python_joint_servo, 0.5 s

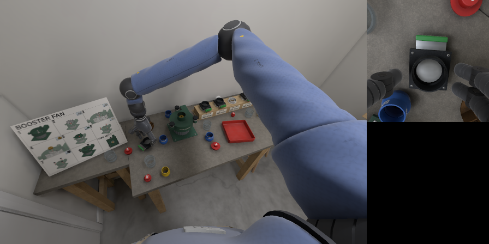R joints 98 7 -113 101 -66 3 142, 663 125 858, 0 1 -100, 75 66 0, 73, tips 0 -48 176, 15 47 178, -15 47 178. Torso joints 719. Base. Camera 137 -15 1535, 68 -11 -73, -16 -99 0
arm.servo_j([1.704, 0.124, -1.975, 1.771, -1.160, 0.050, 2.484])
arm.gripper.move(0.073)
arm.move_thumb(0.000, -0.048, 0.176)
arm.move_index(0.015, 0.047, 0.178)
arm.move_middle(-0.015, 0.047, 0.178)
torso.move(0.719)
base.move(0.000, 0.000, 0.000)

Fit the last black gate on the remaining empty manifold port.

arm.servo_j([1.693, 0.123, -1.980, 1.766, -1.155, 0.039, 2.481])
arm.gripper.move(0.054)
arm.move_thumb(0.000, -0.035, 0.175)
arm.move_index(0.015, 0.036, 0.177)
arm.move_middle(-0.015, 0.036, 0.177)
